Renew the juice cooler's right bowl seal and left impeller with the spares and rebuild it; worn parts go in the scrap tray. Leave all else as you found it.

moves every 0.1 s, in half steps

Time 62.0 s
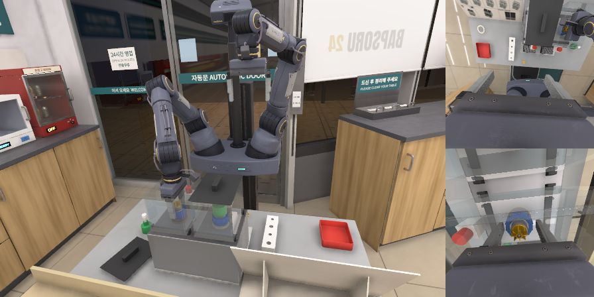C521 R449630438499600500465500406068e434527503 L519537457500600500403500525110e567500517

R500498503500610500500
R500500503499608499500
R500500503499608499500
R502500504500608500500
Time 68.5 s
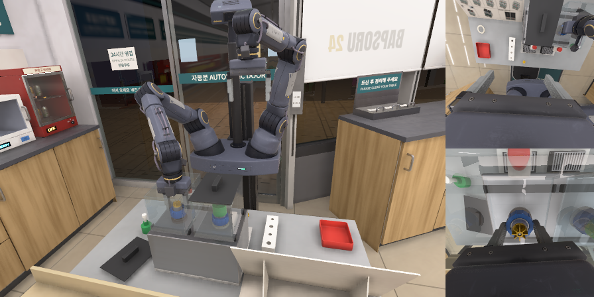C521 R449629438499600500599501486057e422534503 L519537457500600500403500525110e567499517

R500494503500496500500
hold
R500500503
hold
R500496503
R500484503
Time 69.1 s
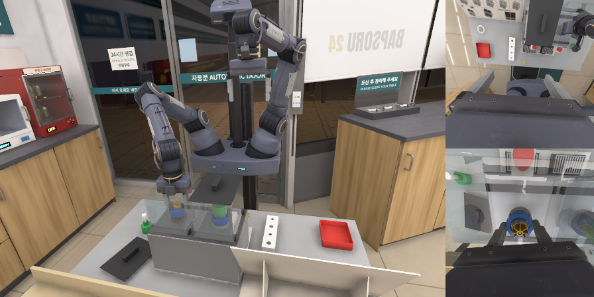C521 R449628438499600500599501488057e422533504 L519537457500600500403500525110e567499517

R500464503
R500434503
R500410503
R502398504
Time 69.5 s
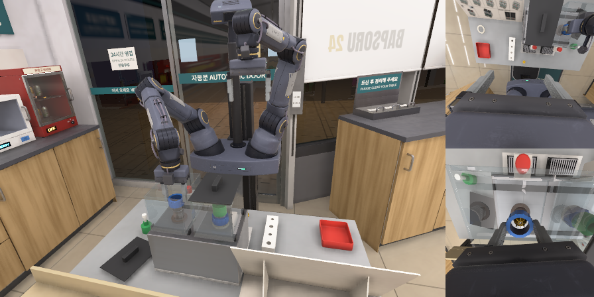C521 R449616438499600500599501488057e422528508 L519537457500600500403500525110e567499517

R500396506499502499500
R499408510500506497500
R492424517501512499500
R484438529500524500500
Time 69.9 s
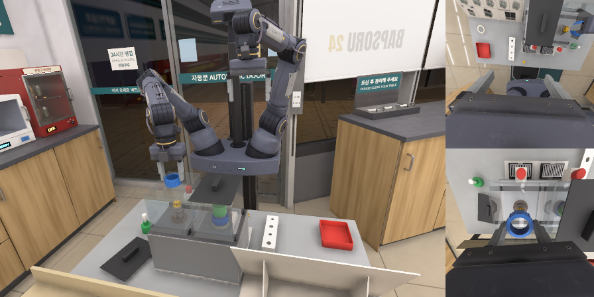C521 R448596440500600500599500483057e423521514 L519537457500600500403500525110e567499517

R479450540500532500500
R476468546500536500500
R476484546500538500500
R478496545500536500500
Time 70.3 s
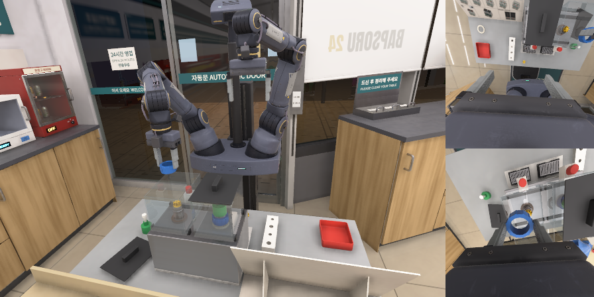C521 R444589449500600499591500459057e421514524 L519537457500600500403500525110e567499517

R478498545500536500500
R476500543500536500500
R475500545501538499500
R476500546500538500500
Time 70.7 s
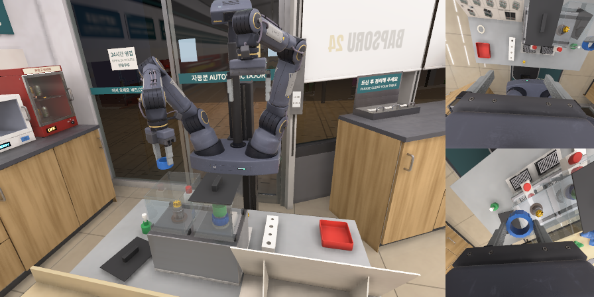C521 R438589458500600499577499436057e420510533 L519537457500600500403500525110e567499517

R476500546500536500500
R478500545500536500500
R476500543501536501500
R479502540500534500500
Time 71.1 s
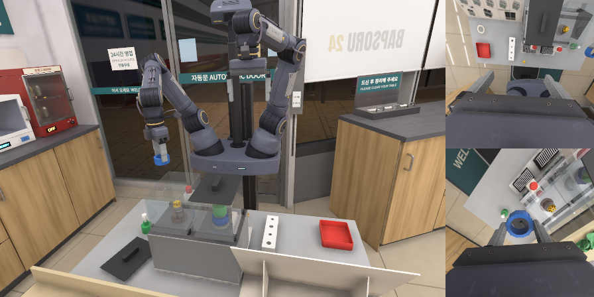C521 R433589467500600499556500417057e421506542 L519537457500600500403500525110e567499516

R482506538500530500500
R484520532500524500500
R488540525500520500500
R490568523501518499500
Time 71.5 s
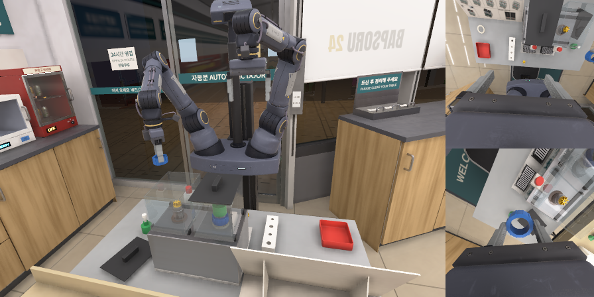C521 R430593473500600499540499408057e421505547 L519537457500600500403500525110e567499516

R488590525500518500500
R488602525500518500500
R490602523500518500500
R489604520500516500500
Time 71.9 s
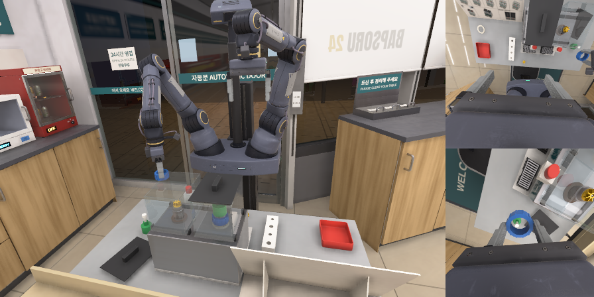C521 R427614478500600500527500404057e418508541 L519537457500600500403500525110e567499516

R491604519499514501500
R491606519499514501500
R492606517500514500500
R492604517500514500500
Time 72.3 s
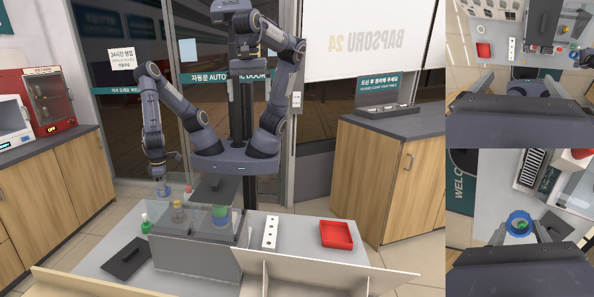C521 R425636481500600500516500401057e415515529 L519537457500600500403500525110e567499517

R492604517500514500500
R492602517499512501500
R492604517499512501500
R492600514499512501500
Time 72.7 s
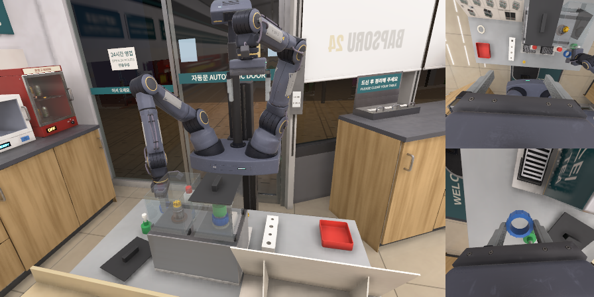C521 R423659484500600500507500400057e414528514 L519537457500600500403500525110e567499517

R495590512500510500500
R498570509500506500500
R499550504
R500532503
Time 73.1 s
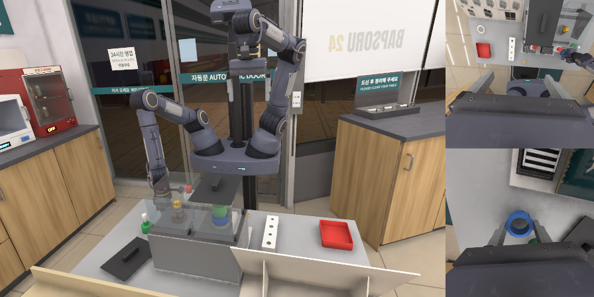C521 R422675486500600500501500400057e416539503 L519537457500600500403500525110e567499517

R501522501499500501512
hold
R502502504500500500500
R500502503
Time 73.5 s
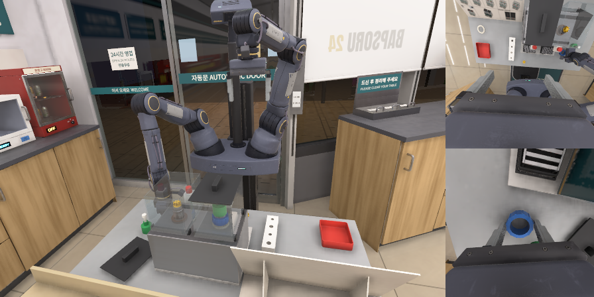C521 R422677486500600500501500400068e417541501 L519537457500600500403500525110e567499517

hold
hold
hold
hold
R503484503
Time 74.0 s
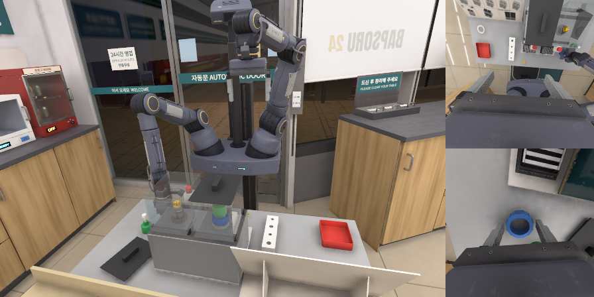C521 R422677486500600500501500400069e417542501 L519537457500600500403500525110e567499517

R501462501500502500460
R503432497500508500460
R504408490500518500460
R508396486500526500461
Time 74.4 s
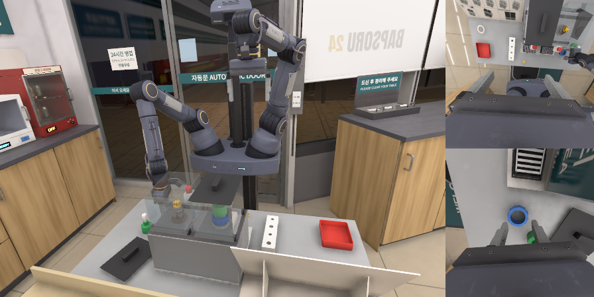C521 R422661484500600500492500400043e415531510 L519537457500600500403500525110e567499517

R509394481500530500500
R511394480500530500500
R509394478500530500500
R509392478499532499500
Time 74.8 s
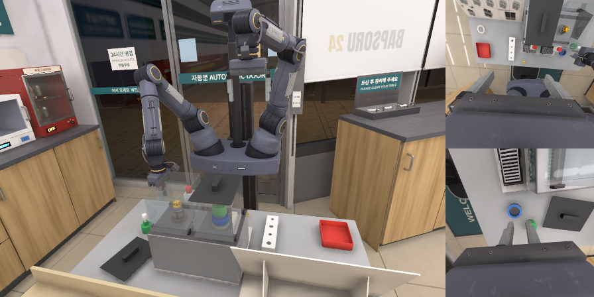C521 R424638479499600499470499405026e417517524 L519537457500600500403500525110e567499516

R509392478500532497500
R509396478501534499500
R510398474500536500500
R510406474500536500500
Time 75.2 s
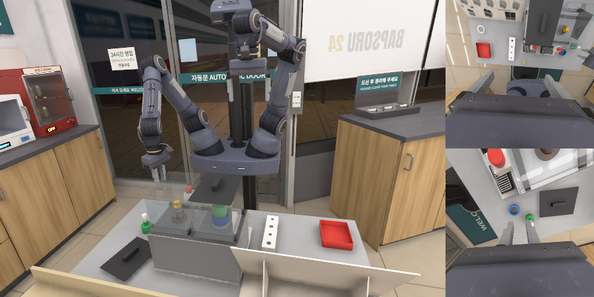C521 R426616474500600499447499415026e422508536 L519537457500600500403500525110e567499516

R509416476500536500500
R509426476500538500500
R510434474500538500500
R509446473500538500500
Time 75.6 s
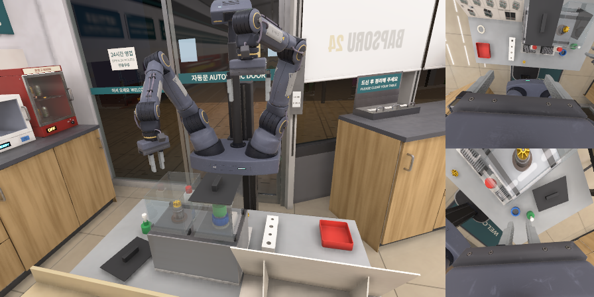C521 R428600468500600499425499433026e425505540 L519537457500600500403500525110e567499516

R509456473500538500500
R509470476500538500500
R510480474500538500500
R510490474500538500500
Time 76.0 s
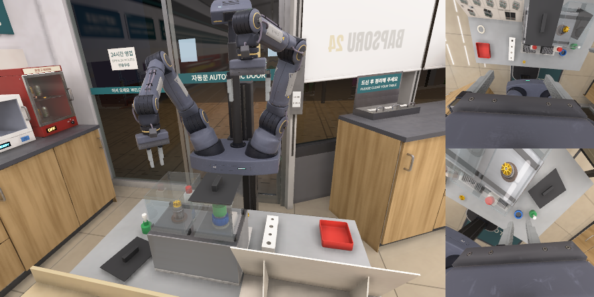C521 R430594462500600499410500457026e428505537 L519537457500600500403500525110e567499516

R510496474500538500500
R509498473500538500500
R510502474500538500500
R509504476499538499500
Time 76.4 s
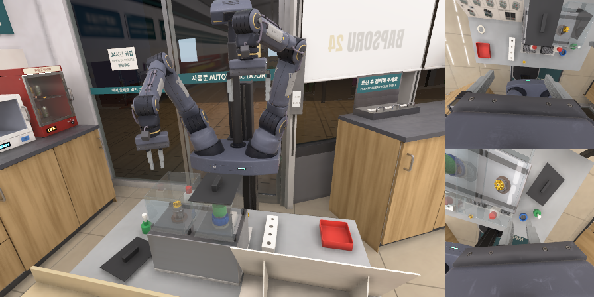C521 R432594456500600500401500484026e430507532 L519537457500600500403500525110e567499517

R509506476499538499500
R509506473500538500500
R510506474500536500500
R509506478500532500500
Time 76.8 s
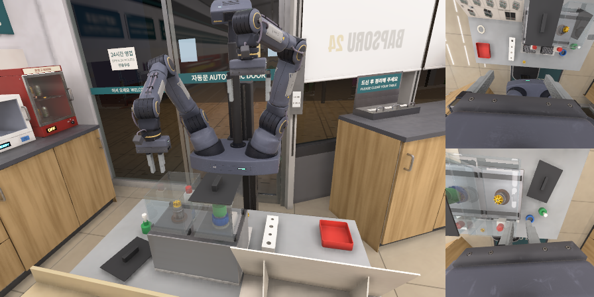C521 R434595450500600500401500512026e433509526 L519537457500600500403500525110e567499517

R506504484500528500500
R505506488500520500500
R504508493499512501500
hold
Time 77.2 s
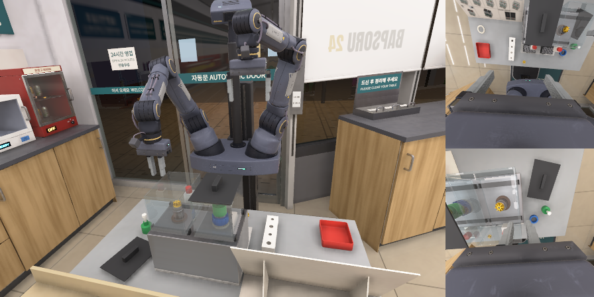C521 R435597447499600500403500525026e435510523 L519537457500600500403500525110e567499517

hold
hold
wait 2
R500512503
R500526503
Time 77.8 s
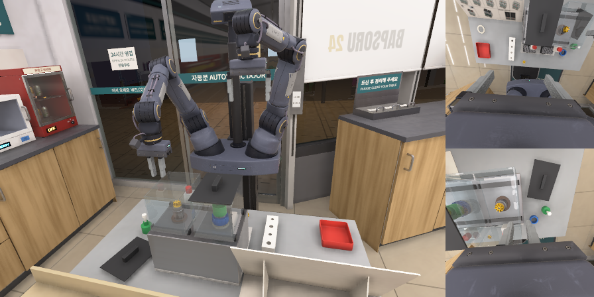C521 R435598447499600500403500524026e435510522 L519537457500600500403500525110e567499517

R500546503
R500558503
R502558504
R502546504
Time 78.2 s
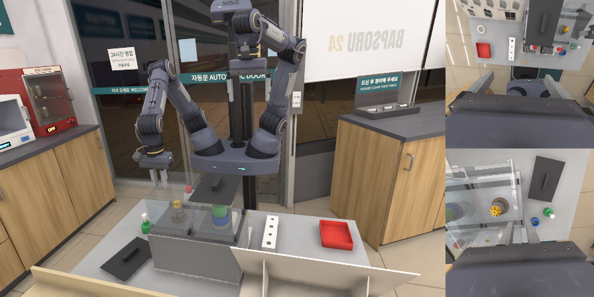C521 R435609447499600500403499524026e435513519 L519537457500600500403500525110e567499517

R500532503
R500522503
R501510501499500499500
hold
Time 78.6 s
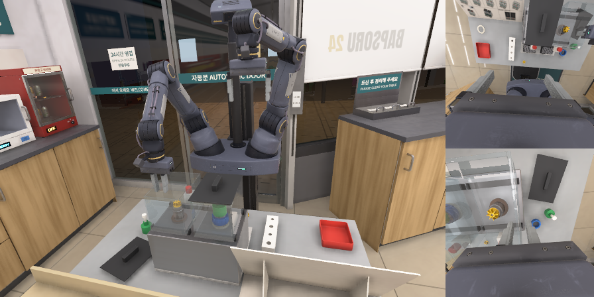C521 R435613447500600499403500525026e434514517 L519537457500600500403500525110e567499517

hold
R500500503500500500474
hold
hold
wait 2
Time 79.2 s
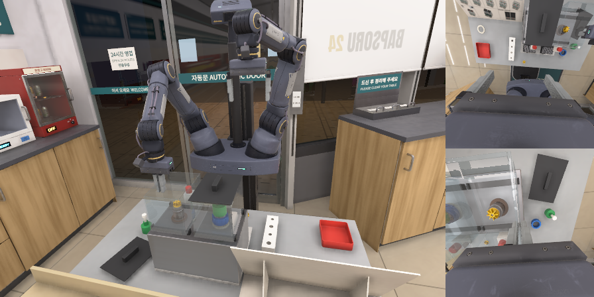C521 R435613447500600500403500525006e434514517 L519537457500600500403500525110e567499517

hold
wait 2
R500484503 L489510500500500500466
R500466503 L474522495
R499436501 L453540492
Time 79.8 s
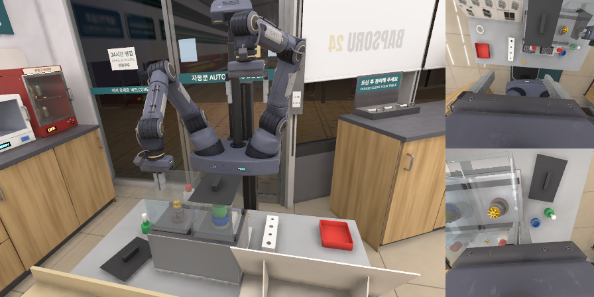C521 R435611447500600500403500524004e434513518 L516539456500600501403500525100e566500515

R500412503 L436554487
R497410503 L424562485
R493426505 L422566485
R482452511 L423566483
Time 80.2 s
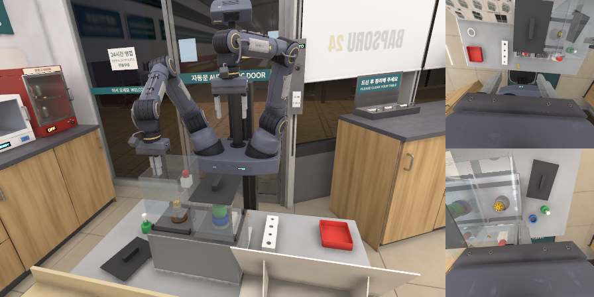C521 R434594448499600500403499524004e435509523 L501551452500600501403500525076e557501508

R467468516 L421566482
R439484525 L420566483
R421494530500500497500 L423564483
R408498535 L423564483
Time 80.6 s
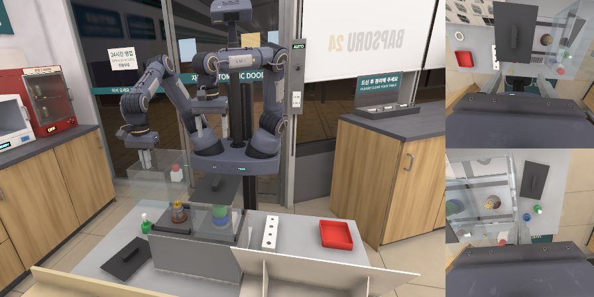C521 R422590452500600500403499524004e430508528 L484565448501600501403500525076e545506500

R404496536 L423566483
R407496536 L424564485
R409496536 L426564483
R418496533 L423564483
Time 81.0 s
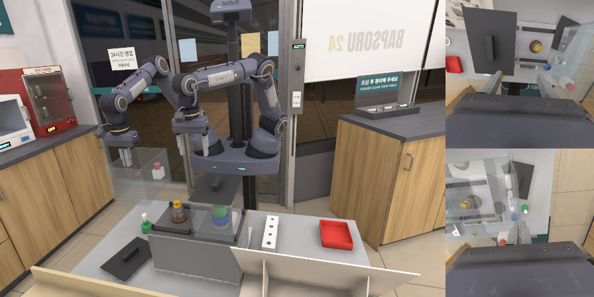C521 R401590459500600500403500524004e424509532 L468579443501600501403500525076e530514493

R432496527 L424566482
R455496519 L430568484
R475496512 L441568487
R492496506 L461570492
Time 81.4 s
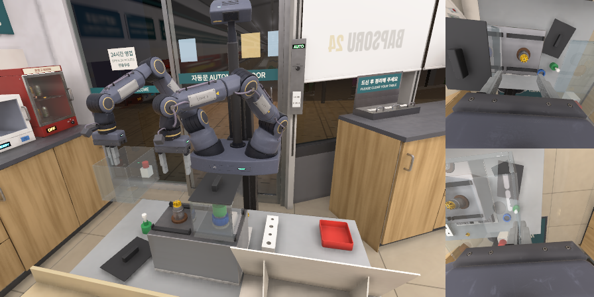C521 R390590463500600500403500524004e421510534 L452593439501600501403500525076e515527487

L480578498
L496590502
R506496503498500496500 L501596501
L504590501
